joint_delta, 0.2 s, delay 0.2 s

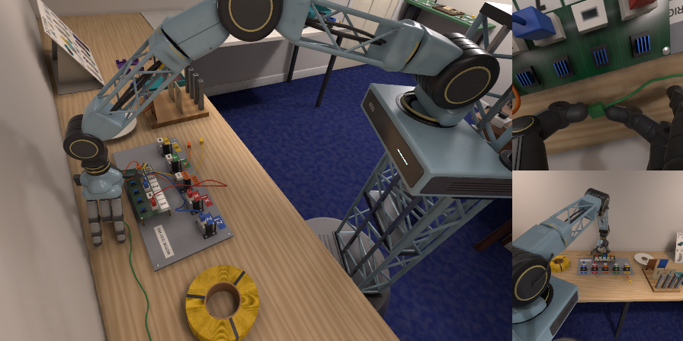R joints 2 75 13 61 -16 46 -85, 904 68 24, 0 1 -100, -14 99 1, 23, tips 0 -25 157, 30 107 170, 0 21 159, -30 110 169. Torso joints 665. Base. Camera 600 590 762, -14 -68 -72, -99 7 12

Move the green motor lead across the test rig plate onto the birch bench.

R484395503591504517533485t500504499i500497502m500496499r500503498 B500500500
